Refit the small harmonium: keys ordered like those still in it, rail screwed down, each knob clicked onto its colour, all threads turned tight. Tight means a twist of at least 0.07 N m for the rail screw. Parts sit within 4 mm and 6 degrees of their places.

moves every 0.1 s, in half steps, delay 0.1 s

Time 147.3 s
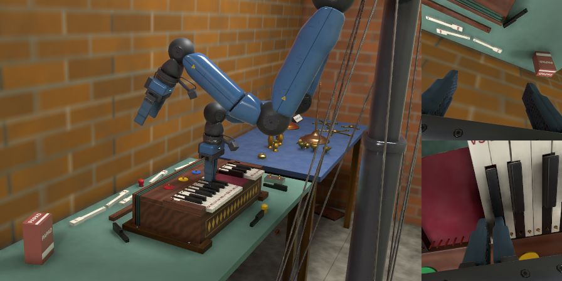C516 R505640624497600502452501412018e580574654 L454581590455588511476500403094e546572567

hold
hold
hold
hold
R500486500
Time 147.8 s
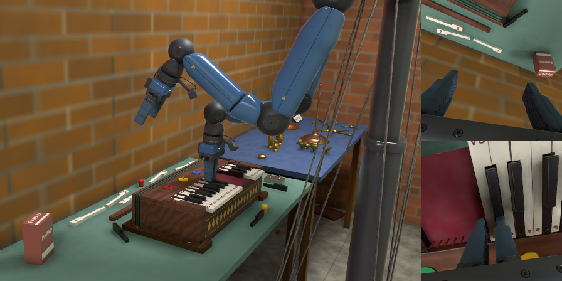C516 R505640624497600502452501412015e580574654 L454581590455588511476500403094e546572567

R501470501
R503454500
R501438499
R500420500
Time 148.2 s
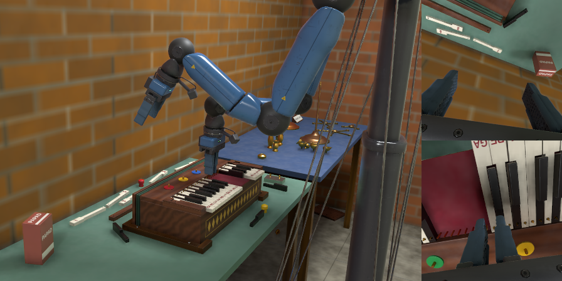C516 R505632624497600502452500412015e580574655 L454581590455588511476500403094e546572567

R500414500
R500424500
R500442500
R500470500
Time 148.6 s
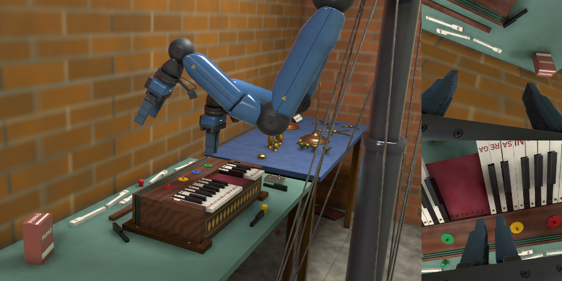C516 R505615624497600502452500412015e579574654 L454581590455588511476500403094e546572567

hold
hold
hold
R500498500 B501499501
B502498503
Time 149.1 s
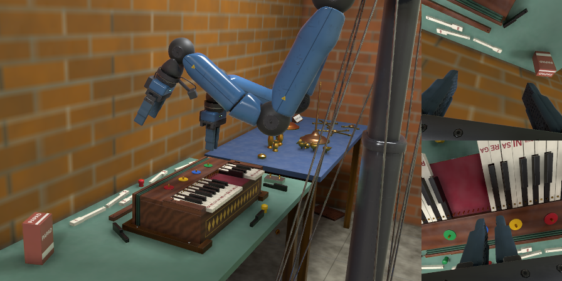C516 R505613624497600502452501412015e578573654 L454581590455588511476500403094e546572567

B502497503
hold
hold
hold
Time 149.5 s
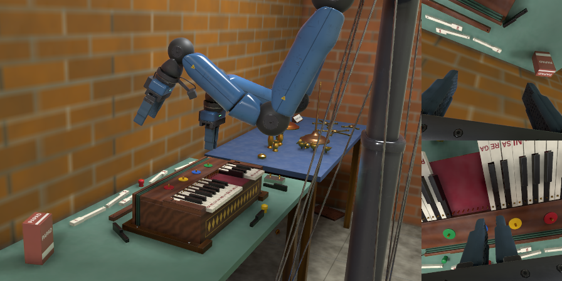C516 R504612625497600502453501412015e577573654 L453581590455588511477500403094e546572568

hold
hold
R500500500
hold
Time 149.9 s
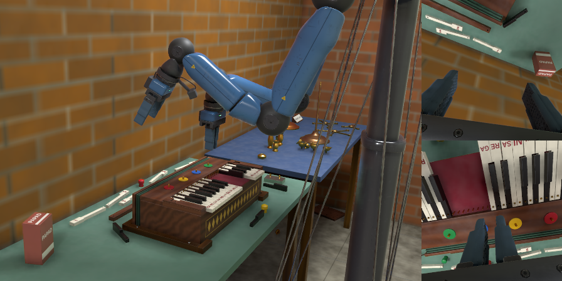C516 R504612624497600502453501412015e577573654 L454581590454588511477500403094e546572568

hold
hold
hold
R501502499 L501502499
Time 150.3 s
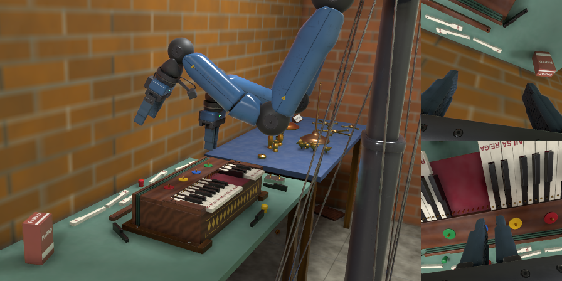C516 R504613625497600502453501412015e577573654 L453581590455588511477500403094e546572568

R500514500e500514500 L500514500e500514500
R500530500e500532500 L500530500e500532500
R500542500e500542500 L500542500e500542500
R500542500e500542500 L500542500e500542500
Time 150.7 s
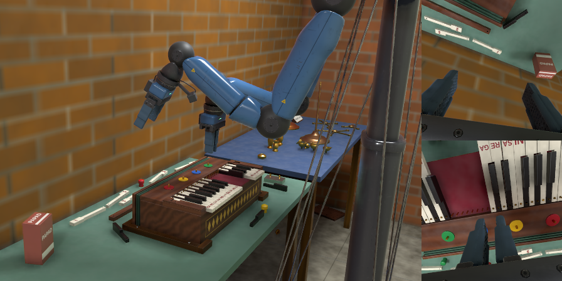C516 R504616625497600502453501412015e577577654 L454585590454588511477500403094e546575568

R500536500e500540500 L500536500e497540500
R500522500e499528499 L500522500e497528500
hold
hold
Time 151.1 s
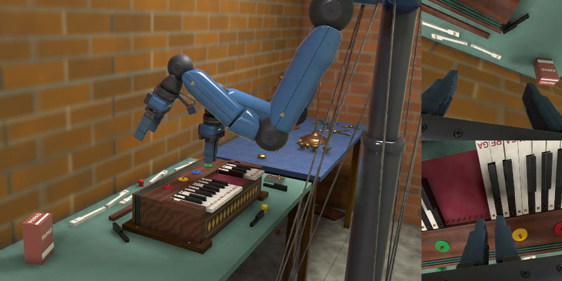C516 R504624625497600502453501412015e577585654 L453593590455588511477500403094e546583568

hold
hold
hold
R495502523500492500512
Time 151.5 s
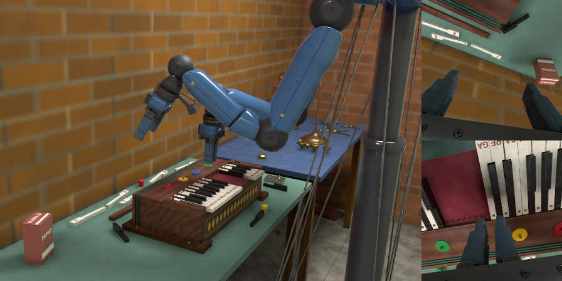C516 R504624625497600502453501412015e577585654 L454593590454588511477500403094e546583568

R488502547500482500500
R480502570501474499500
R474504587501468499500
R472504595501466499500
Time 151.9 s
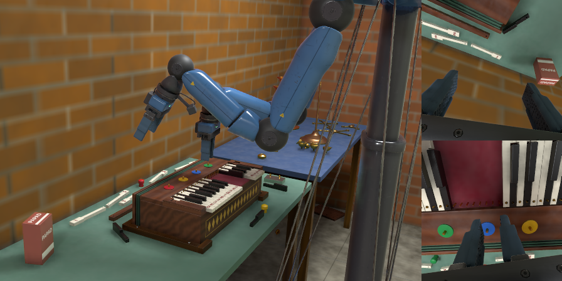C516 R501625636497600502467501406027e577585657 L454593590455588511477500403094e546583568

R472504595501464499500
R472504595501462499500
R472504595501464499500
R470502597501464499500
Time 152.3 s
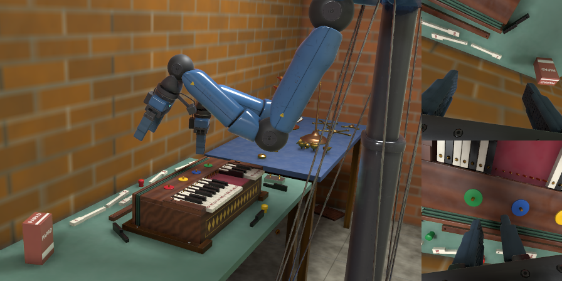C516 R495626658498600501494501400027e574585662 L453593590455588511477500403094e546583568

R470502597501464499500
R470504597501464499500
R472504595501464499500
R472502595501462501500
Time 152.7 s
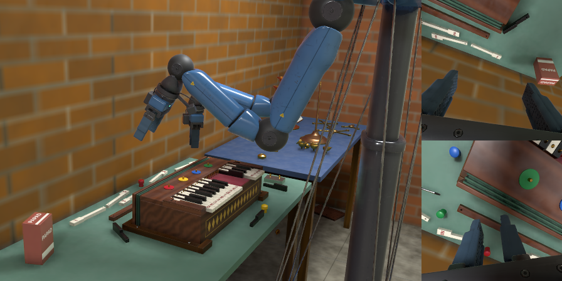C516 R488627680499600501522501402027e568582669 L453593590455588511477500403094e546583568

R472502595501462501500
R472504595501464499500
R472504595501464499500
R470502597500464500500
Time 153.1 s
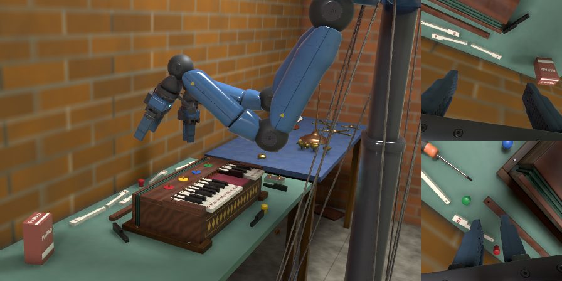C516 R482627701500600500549501413027e560578677 L454593590454588511477500403094e546583568

R472502595500464500500
R473502594501464499500
R473502588501466499500
R477502572501472501500
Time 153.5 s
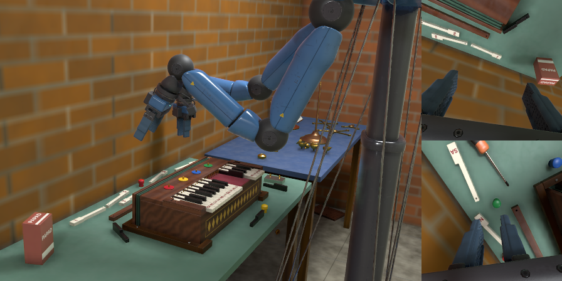C516 R476628723501600500571499429027e550569688 L453593590455588511477500403094e546583568

R484500554501478501500
R493500527
R499498507
hold
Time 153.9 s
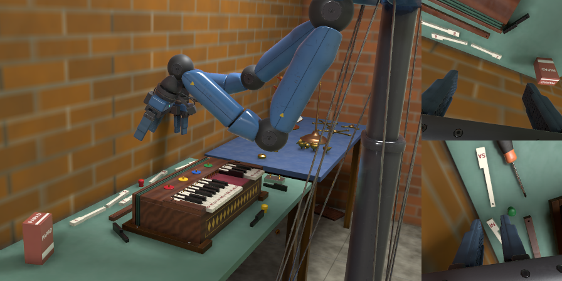C516 R473629733500600500579500439027e544561696 L453593590455588511477500403094e546583568

R499498499500500500500
hold
R500500500
hold
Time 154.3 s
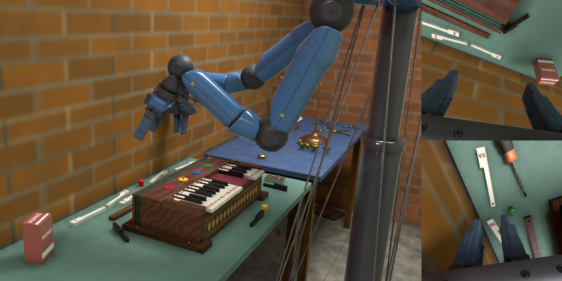C516 R473629732500600500579500439027e543560696 L453593590455588511477500403094e546583568

R501508499e503510500 L501508501e500508500
R501520499e501522499 L501520499e500522500
R500534500e500536500 L501534499e500534500
R500544500e500542500 L500544500e503542500
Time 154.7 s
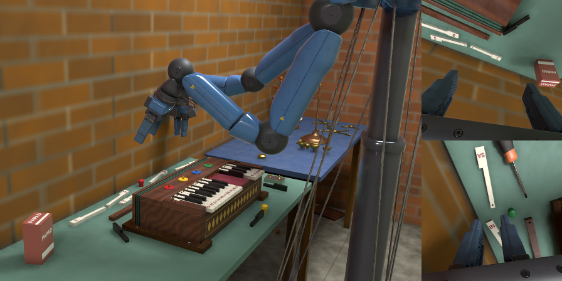C516 R473632732500600500579500439027e544563696 L454596590454588511477500403094e546586568

R500552500e500540500 L499554501e507544498
R500548500e500538500 L500548500e504542499
R500540500e500540500 L503540500e500540500
R500538500e500542500 L501538499e500540500
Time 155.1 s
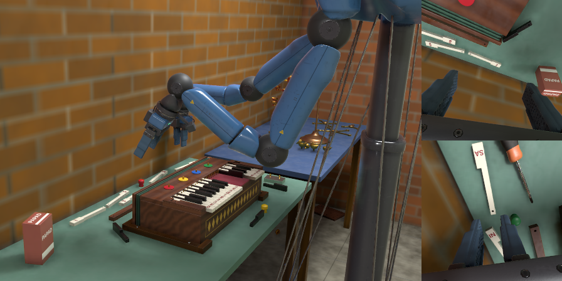C516 R473643732500600500579500439027e543572696 L453607590455588511477500403094e547595568

R500538500e500542500 L500538500e500540500
R500538500e500542500 L500538500e499540501
R500538500e501542499 L500540500e500540500
R500540500e501542499 L500540500e500540500
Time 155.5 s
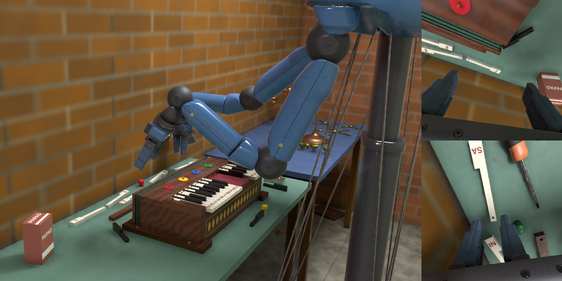C516 R473652732500600500579500439027e543581696 L454616590454588511477500403094e547604568

R500536500e503542500 L501534499e497540500
R500524500e503540500 L501522499e493534502
L500510500
hold
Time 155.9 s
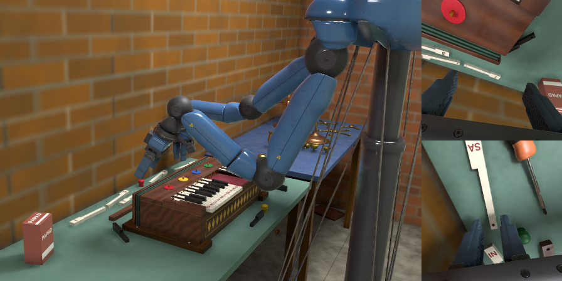C516 R473659732500600500579500439027e544590696 L454623590455588511477500403094e546613568

hold
R503502500
hold
R500502500
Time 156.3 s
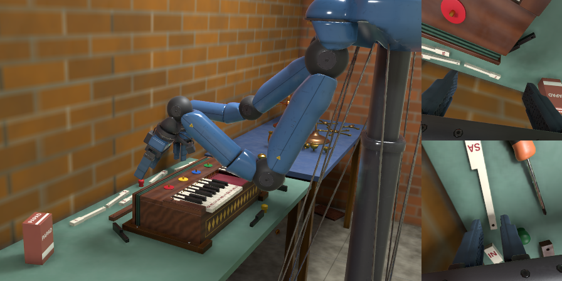C516 R473658732500600500579500439027e544590696 L454623590455588511477500403094e546613568

R500518500
R500534500
R500538500
R499532499
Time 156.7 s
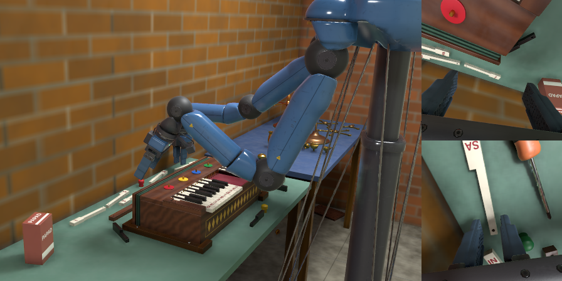C516 R473664733500600500579500439027e543590696 L453623590455588511477500403094e546613568

R499522499
R500514500
hold
R500502500
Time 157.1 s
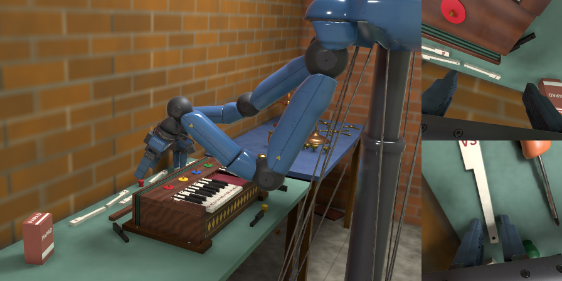C516 R473668732500600500579500439027e541588697 L453623590455588511477500403094e546613568

hold
hold
R500498500500500500473
hold
hold
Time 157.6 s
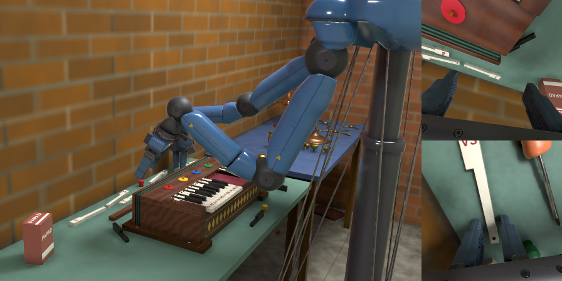C516 R473668732500600500579500439027e541587697 L453623590455588511477500403094e546613568

hold
hold
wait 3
R500498500 L500496500
R500488500e504492499 L500486500e500488500
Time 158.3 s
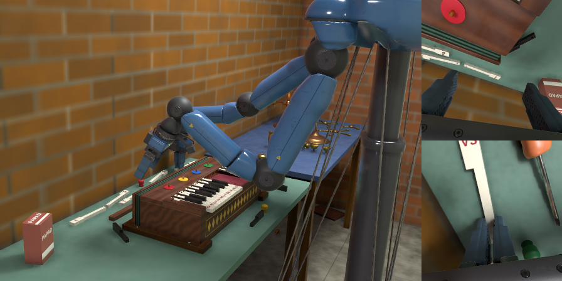C516 R473668732500600500579500439011e541587697 L453623590455588511477500403094e546613568

R500472500e504476499 L503472500e501472499
R503460500e504466499 L503460500e500462500
R503450500e506466497 L501452499e496458501
R500450500e504466499 L500452500e496458501
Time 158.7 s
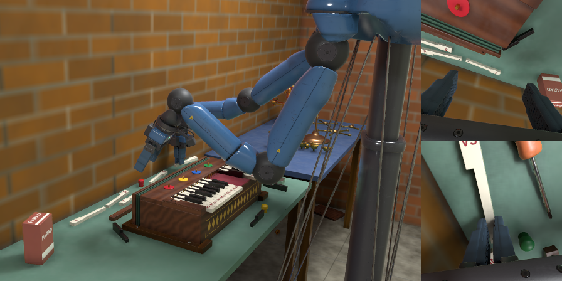C516 R473661732500600500579500439011e541583697 L454616590455588511477500403094e546608568

R500460500e500462500 L500460500e500462500
R500464500e500462500 L500464500e501462499
R500464500e501462499 L500464500e501462499
R500462500e501462499 L500464500e500462500
